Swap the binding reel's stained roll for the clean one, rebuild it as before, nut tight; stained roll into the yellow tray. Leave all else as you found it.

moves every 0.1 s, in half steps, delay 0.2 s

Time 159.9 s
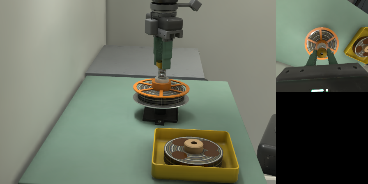C520 R517575505501600500544499410029e599474507

R504500500500504500500
R504500500500538500500
R504500500500580500500
R504500500500602500500
R504500500500608498500
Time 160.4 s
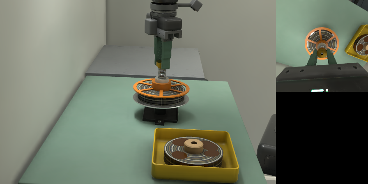C520 R517575505501600499524499403029e600474507

R504500500500610498500
R504500500500610498500
R504500500500608498500
R502500500500608498500
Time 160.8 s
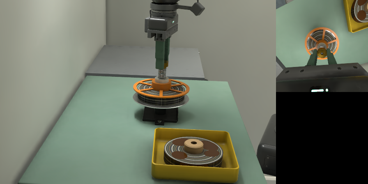C520 R517575505500600499455499411029e600474508

R502500500500608498500
R502500500500608498500
R502500498500608498500
R502500498500608498500
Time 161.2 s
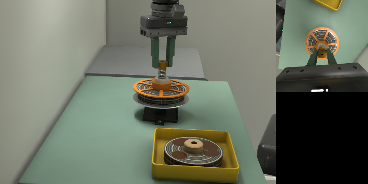C520 R517575505500600499404499472029e600474508

R502500498500594498500
R502500500500578498500
R502500500498564498500
R502500500498552498500
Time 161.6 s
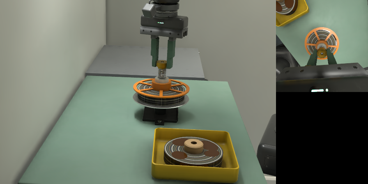C520 R518575505499600500412500547029e600474508

R502500500500540498500
R502500500500532498500
R502500500500520500500
R502500500500510500500
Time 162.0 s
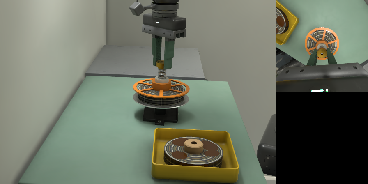C520 R518575505500600499436500577029e600474508

hold
hold
R502500500498506500540
R502500500498506500540
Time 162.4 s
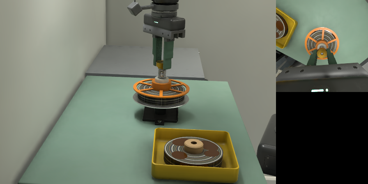C520 R517575505500600500442500581029e600474507

R502500500500504500540
R502500500500504498540
R502500500500504500538
R500498502500502500500
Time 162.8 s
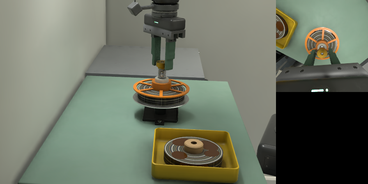C520 R518575505500600499442500582052e600474508

hold
hold
R502492500
R502470500
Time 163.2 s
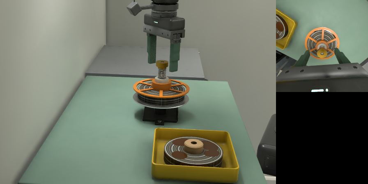C520 R518575505500600499443501582079e600474507

R504446502
R514430503
R524430502498500504500
R530446503497500514500
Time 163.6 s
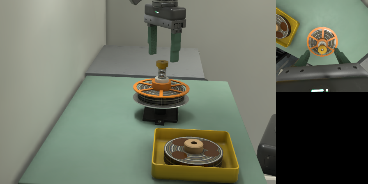C520 R519565505500600499444501583079e605473509

R537462504498500522500
R547474503499500526500
R549482503499500526500
R543488504498500520500
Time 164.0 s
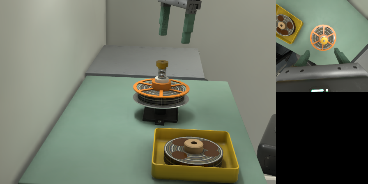C520 R527555505485599498444493583079e624472513

R528492503499500514500
R512496503
hold
hold
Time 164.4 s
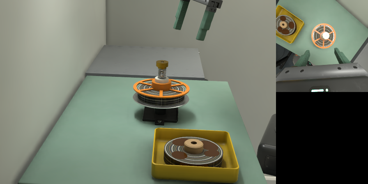C520 R533553506474597498445487583079e636473517

hold
hold
R498500500
hold
hold
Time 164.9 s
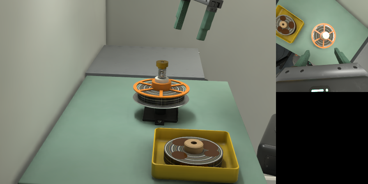C520 R533553506474597498445487583079e637473517

hold
hold
hold
hold
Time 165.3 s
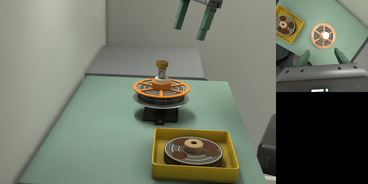C520 R533553506474597498445487583079e637473517

hold
hold
hold
hold
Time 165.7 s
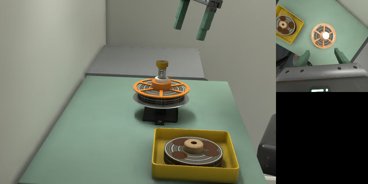C520 R533554506474597498445487583079e637473517

done
